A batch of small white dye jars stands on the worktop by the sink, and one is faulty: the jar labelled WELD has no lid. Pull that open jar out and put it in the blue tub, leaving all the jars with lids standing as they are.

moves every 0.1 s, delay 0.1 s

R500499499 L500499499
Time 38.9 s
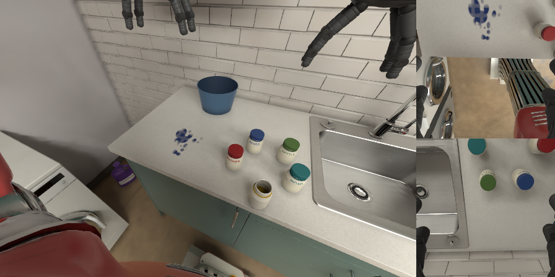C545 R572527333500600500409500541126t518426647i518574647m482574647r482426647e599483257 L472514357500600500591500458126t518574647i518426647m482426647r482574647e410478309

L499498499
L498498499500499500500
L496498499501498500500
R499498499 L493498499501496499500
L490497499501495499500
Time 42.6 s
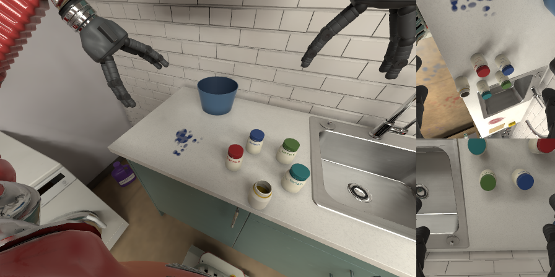C545 R572527333500600500409500542126t518426647i518574647m482574647r482426647e599482257 L457544349551586509547464581126t518574647i518426647m482426647r482574647e374544307

L553510492504512501500e534510535
L555508487505514502500e539503535
L553507482505515503500e540499532
L552507478506517504500e542496530
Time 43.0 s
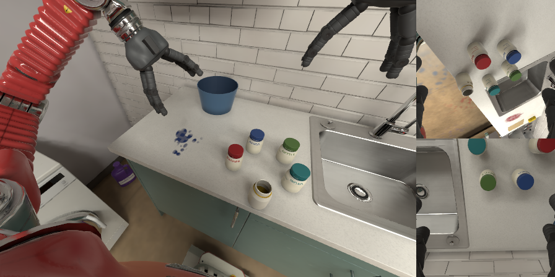C545 R572527333500600500409500542126t518426647i518574647m482574647r482426647e598482256 L482549345550587505563460567126t518574647i518426647m482426647r482574647e388547322

L549506476507517505500e542492527
L546505474508516506500e542487524
L543505471508516507500e542483521
L539505471509516507500e543483518
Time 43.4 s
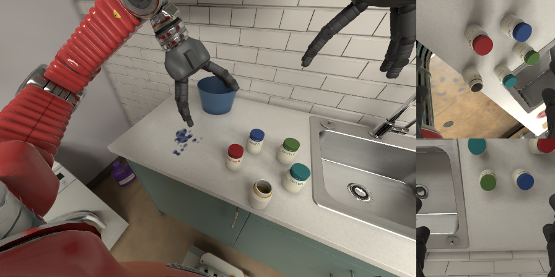C545 R572527333500600500409500542126t518426647i518574647m482574647r482426647e598482256 L503552335543590503580461546126t518574647i518426647m482426647r482574647e406544334

L535506472510515507500e542480514
L530507472510514507500e540478510
L527506473510514508500e538476508
L523507474511513508500e538478506
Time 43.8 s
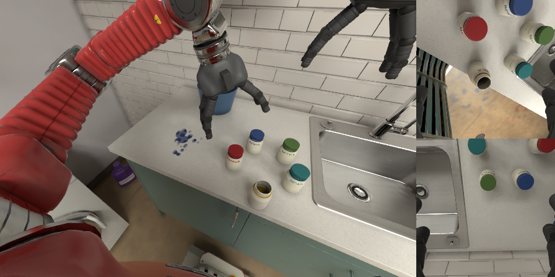C545 R572527333500600500409500542126t518426647i518574647m482574647r482426647e598483257 L517556323533594507592466522126t518574647i518426647m482426647r482574647e424536341

L520508477511512508500e536479503
L516507479511511507500e532477500
L513508480511510507500e529476498
L511507483510509507500e528478496
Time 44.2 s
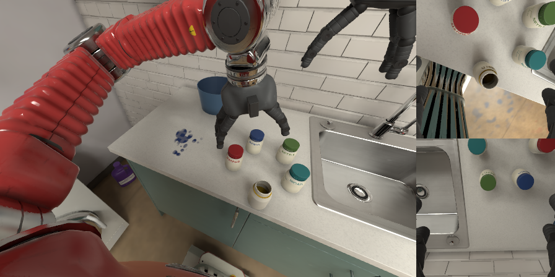C545 R572527333500600500409500542126t518426647i518574647m482574647r482426647e598482256 L524559315525595517597474503126t518574647i518426647m482426647r482574647e440526342

L509507486510508507500e527480495
L507507488510508507500e525480494
L505506489509507506500e521482494
L504506490508506505500e518484494
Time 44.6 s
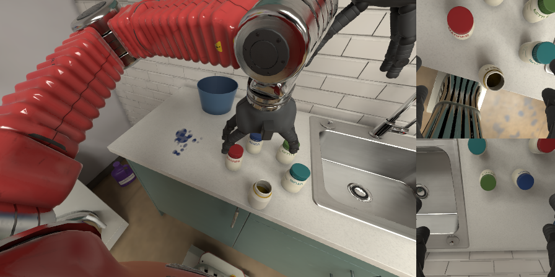C545 R572527333500600500409500541126t518426647i518574647m482574647r482426647e598482256 L528563309517594530598487486126t518574647i518426647m482426647r482574647e451517340

L503505493507505505500e516487494
L502504495506504504500e513488494
L501503495505503504500e513490494
L501502496505503503500e510491495
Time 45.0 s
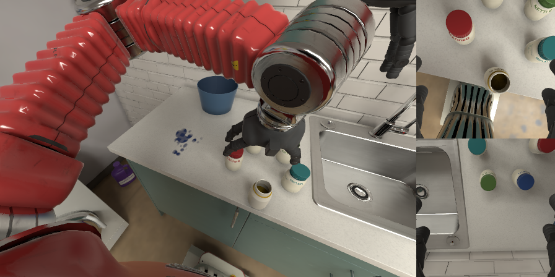C545 R572527333500600500409500542126t518426647i518574647m482574647r482426647e598482256 L529566307513592538597495478126t518574647i518426647m482426647r482574647e458510337

L501501497504502502500e507494497
L500500498503502501500
L500500499501501501500
hold
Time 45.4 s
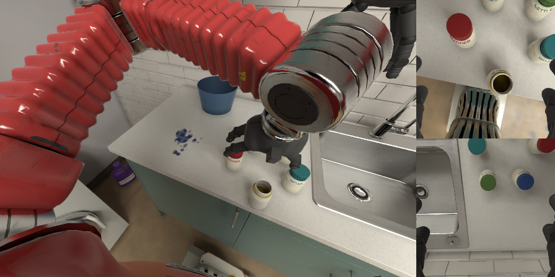C545 R572527333500600500409500541126t518426647i518574647m482574647r482426647e598482257 L529567306511590542597499475126t518574647i518426647m482426647r482574647e462508335

hold
hold
hold
hold
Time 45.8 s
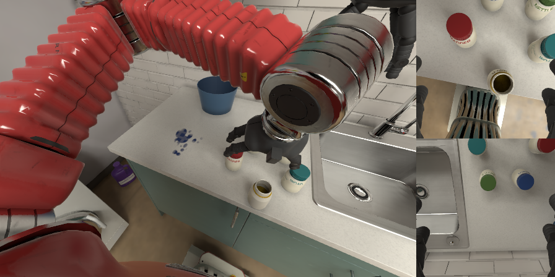C545 R572527333500600500409500542126t518426647i518574647m482574647r482426647e598482257 L530567306511590542597500475126t518574647i518426647m482426647r482574647e462508335

L499497498
hold
hold
hold
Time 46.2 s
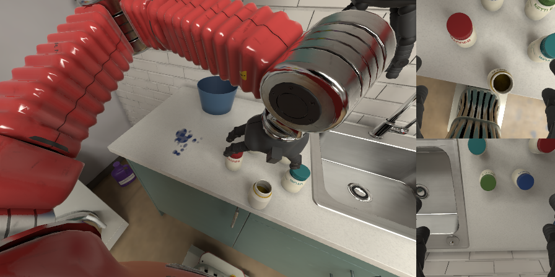C545 R572527333500600500409500542126t518426647i518574647m482574647r482426647e598482257 L530566306511590542597500475126t518574647i518426647m482426647r482574647e462507335

L500500498t500497500i500503500m500503500r500497500
L501502497t500494500i500506500m500506500r500494500
L503504496501500500500t500491500i500509500m500509500r500491500
L505506495t500490500i500510500m500510500r500490500
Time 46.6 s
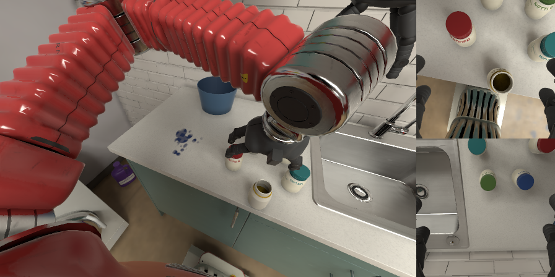C545 R572527333500600500409500542126t518426647i518574647m482574647r482426647e598482257 L530567305511590542597500475123t518569647i518431647m482431647r482569647e462508335

L507509493t500491500i500511500m500511500r500489500
L508512492t500493500i500511500m500511500r500489500
L509514491t500495500i500511500m500511500r500489500
L509515491t500495500i500511500m500511500r500489500
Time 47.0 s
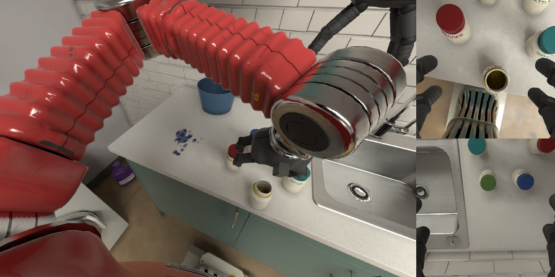C545 R572527333500600500409500542126t518426647i518574647m482574647r482426647e598482257 L533572303511590543597500475098t518558647i518444647m482444647r482556647e468509335

L507516491t500494500i500511500m500511500r500489500
L506515493t500492500i500504500m500504500r500496500
L505513495t500492500i500504500m500504500r500496500
L504511496t500491500i500503500m500503500r500497500
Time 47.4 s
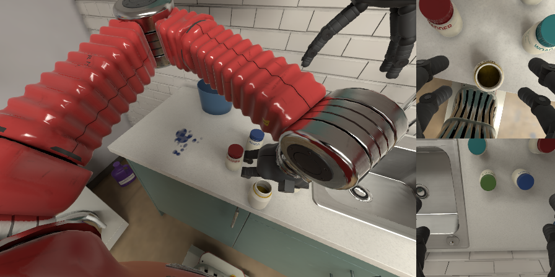C545 R572527333500600500409500542126t518426647i518574647m482574647r482426647e598482257 L536579300511590543597500475080t518550647i518454647m482454647r482546647e474513334

L502509496t500495500i500514499m500514499r500486499
L501506497t500503500i500501500m500501500r500499500
L501504498t500501500i500499500m500499500r500501500
L500503499t500498500i500499500m500499500r500501500
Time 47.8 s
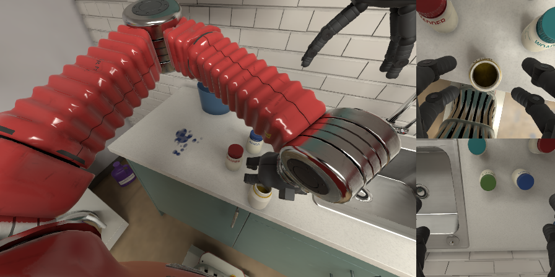C545 R572527333500600500409500542126t518426647i518574647m482574647r482426647e598482257 L537583299511590543597500475069t518546647i518461647m482461647r482539647e477515333

L500501499i500498500m500498500r500502500
hold
hold
hold
